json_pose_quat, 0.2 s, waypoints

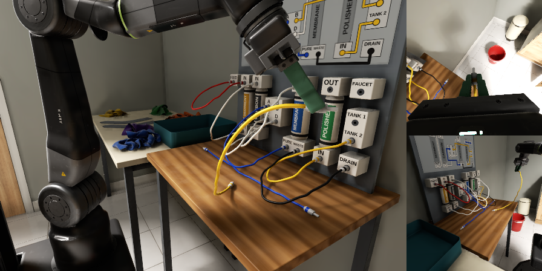R 394 -419 1121, 37 -46 -81, -79 -61 -1, 12. Base. Camera 90 -628 1171, 47 83 -29, 87 -50 -1
{"arm": {"position": [0.394, -0.419, 1.121], "rotation": [0.131, 0.854, -0.419, 0.279], "gripper": 0.012}, "base": [0.000, 0.000, 0.000]}

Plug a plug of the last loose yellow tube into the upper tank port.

{"arm": {"position": [0.436, -0.402, 1.111], "rotation": [0.111, 0.882, -0.350, 0.293], "gripper": 0.000}}
